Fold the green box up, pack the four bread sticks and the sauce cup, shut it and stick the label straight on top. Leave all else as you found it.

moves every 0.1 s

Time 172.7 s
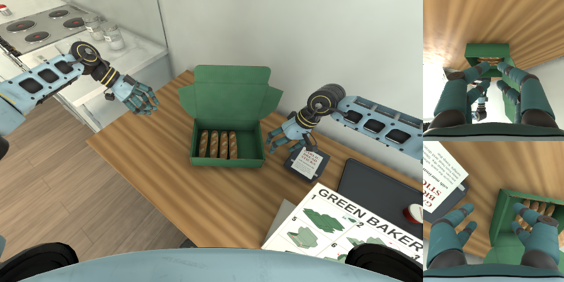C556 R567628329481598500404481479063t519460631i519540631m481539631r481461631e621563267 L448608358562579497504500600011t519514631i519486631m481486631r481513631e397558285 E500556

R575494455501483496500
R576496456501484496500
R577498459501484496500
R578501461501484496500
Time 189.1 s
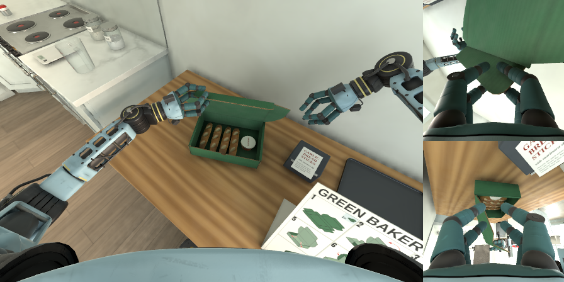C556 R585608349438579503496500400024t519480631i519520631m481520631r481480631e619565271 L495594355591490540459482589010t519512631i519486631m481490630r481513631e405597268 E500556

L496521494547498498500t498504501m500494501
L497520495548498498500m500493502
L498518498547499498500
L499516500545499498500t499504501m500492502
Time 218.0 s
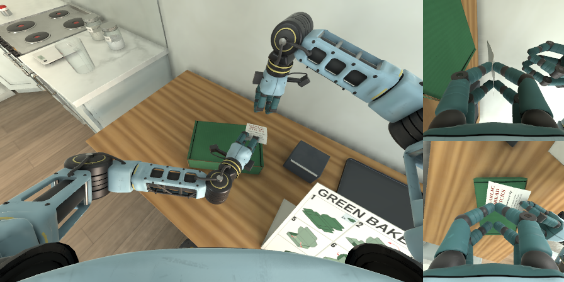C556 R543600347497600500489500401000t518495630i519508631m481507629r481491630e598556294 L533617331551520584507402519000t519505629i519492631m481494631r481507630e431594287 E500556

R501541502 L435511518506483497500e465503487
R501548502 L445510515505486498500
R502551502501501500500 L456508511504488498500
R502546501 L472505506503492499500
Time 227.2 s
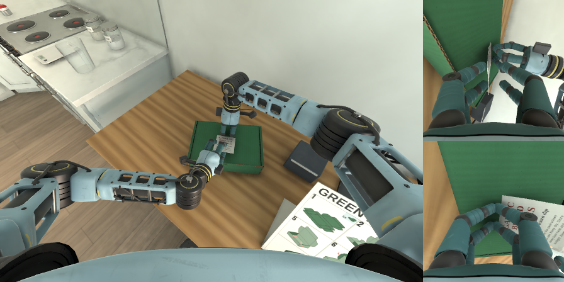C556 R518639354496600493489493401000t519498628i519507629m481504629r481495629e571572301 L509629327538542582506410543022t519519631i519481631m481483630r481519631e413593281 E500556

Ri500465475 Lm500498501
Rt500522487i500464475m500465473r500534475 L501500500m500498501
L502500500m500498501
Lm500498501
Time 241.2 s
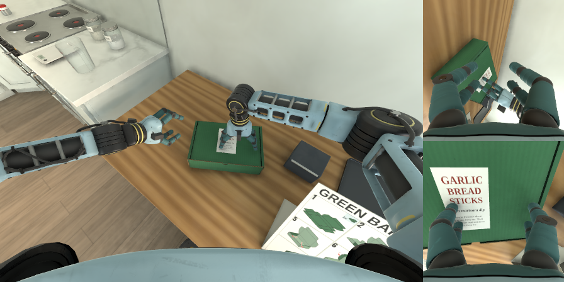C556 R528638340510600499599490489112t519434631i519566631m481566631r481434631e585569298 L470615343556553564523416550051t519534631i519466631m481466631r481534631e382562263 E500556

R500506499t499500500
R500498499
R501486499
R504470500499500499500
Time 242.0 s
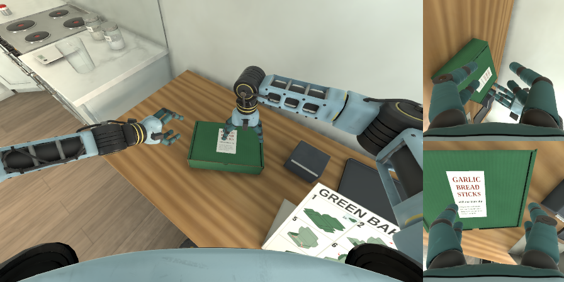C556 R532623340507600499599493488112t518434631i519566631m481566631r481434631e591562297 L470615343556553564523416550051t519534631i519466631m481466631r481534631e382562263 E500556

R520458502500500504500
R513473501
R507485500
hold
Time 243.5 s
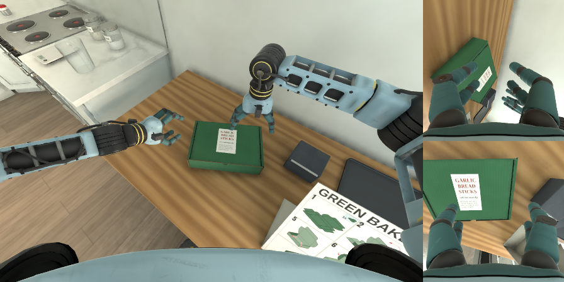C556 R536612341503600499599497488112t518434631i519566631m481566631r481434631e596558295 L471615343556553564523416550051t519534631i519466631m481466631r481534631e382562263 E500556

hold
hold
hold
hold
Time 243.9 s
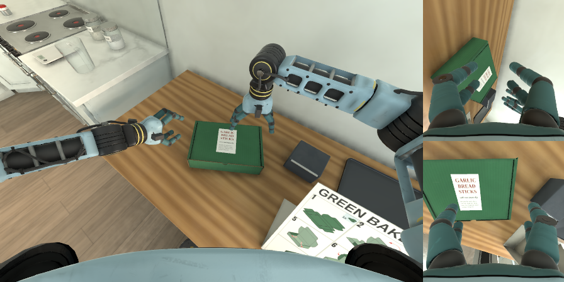C556 R536612341503600499599497488112t518434631i519566631m481566631r481434631e596558295 L471615343556553564523416550051t519534631i519466631m481466631r481534631e382562263 E500556

hold
hold
hold
hold
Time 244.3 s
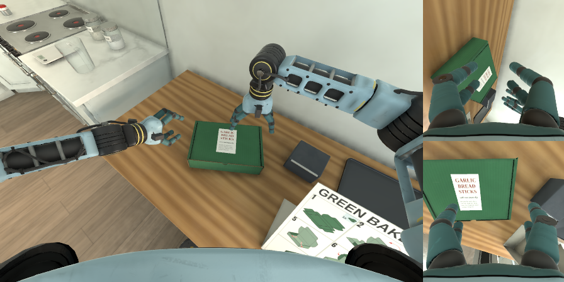C556 R536612341503600499599497488112t518434631i519566631m481566631r481434631e596558295 L471615343556553564523416550051t519534631i519466631m481466631r481534631e382562263 E500556

done
